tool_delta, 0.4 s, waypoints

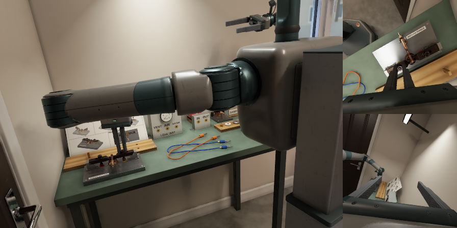R 319 -16 1249, -99 7 -14, -15 -28 95, 128. L -277 468 945, 0 100 0, -100 0 4, 17. Base. Camera 546, -3 32 95, 99 10 0

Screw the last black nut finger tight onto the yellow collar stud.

R500500500 L500500500500500501511 B500500500
